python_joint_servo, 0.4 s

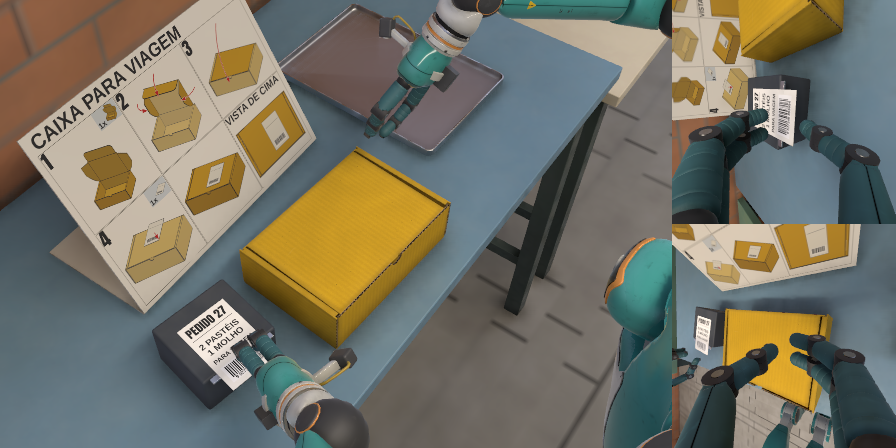R joints 75 56 -48 93 -95 68 -43, 580 -115 178, 30 46 -83, 11 -88 -45, 12, tips 0 -15 146, 12 14 147, -12 14 147. L joints 54 88 -62 128 -148 34 -109, 494 253 108, 69 -32 -65, -65 12 -75, 33, tips 0 26 146, 12 -25 147, -12 -25 147. Torso joints 467. Base. Camera 130 600 1013, 37 -50 -78, -80 -59 0
right.servo_j([1.301, 0.969, -0.841, 1.630, -1.666, 1.182, -0.743])
right.gripper.move(0.012)
right.move_thumb(0.000, -0.015, 0.146)
right.move_index(0.012, 0.014, 0.147)
right.move_middle(-0.012, 0.014, 0.147)
left.servo_j([0.939, 1.536, -1.086, 2.233, -2.591, 0.589, -1.903])
left.gripper.move(0.033)
left.move_thumb(0.000, 0.026, 0.146)
left.move_index(0.012, -0.025, 0.147)
left.move_middle(-0.012, -0.025, 0.147)
torso.move(0.467)
base.move(0.000, 0.000, 0.000)

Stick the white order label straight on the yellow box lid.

right.move_thumb(0.000, -0.016, 0.145)
left.servo_j([0.932, 1.441, -1.102, 2.139, -2.622, 0.584, -1.926])
left.gripper.move(0.024)
left.move_thumb(0.000, 0.021, 0.146)
left.move_index(0.012, -0.021, 0.147)
left.move_middle(-0.012, -0.020, 0.147)
